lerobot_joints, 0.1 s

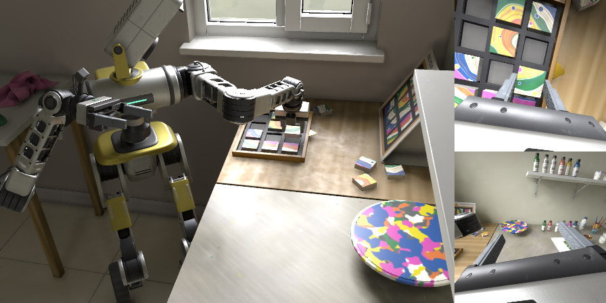R joints 64 31 -24 130 -121 68 9, 432 -43 401, 65 76 -7, 74 -60 31, 110. L joints 98 2 101 127 82 57 22, 130 526 56, -29 20 -94, 56 83 0, 53. Torso joints 287. Base. Camera 1419 -150 946, -79 26 -56, 35 94 -6
{"right_j1.pos": 63.8, "right_j2.pos": 31.3, "right_j3.pos": -23.9, "right_j4.pos": 130.2, "right_j5.pos": -121.4, "right_j6.pos": 68.2, "right_j7.pos": 8.8, "right_grip.pos": 100, "left_j1.pos": 98.2, "left_j2.pos": 1.5, "left_j3.pos": 100.8, "left_j4.pos": 126.6, "left_j5.pos": 82.2, "left_j6.pos": 56.8, "left_j7.pos": 22.0, "left_grip.pos": 48, "t1.pos": 286.8, "forward.pos": 0.0, "left.pos": 0.0, "turn_left.pos": 0.0}

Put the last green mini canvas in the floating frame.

{"right_j1.pos": 63.7, "right_j2.pos": 31.3, "right_j3.pos": -23.9, "right_j4.pos": 130.2, "right_j5.pos": -121.4, "right_j6.pos": 68.1, "right_j7.pos": 8.8, "right_grip.pos": 100, "left_j1.pos": 98.1, "left_j2.pos": 1.7, "left_j3.pos": 101.5, "left_j4.pos": 126.4, "left_j5.pos": 82.6, "left_j6.pos": 56.2, "left_j7.pos": 22.1, "left_grip.pos": 46, "t1.pos": 287.1, "forward.pos": -0.2, "left.pos": 0.0, "turn_left.pos": 0.0}
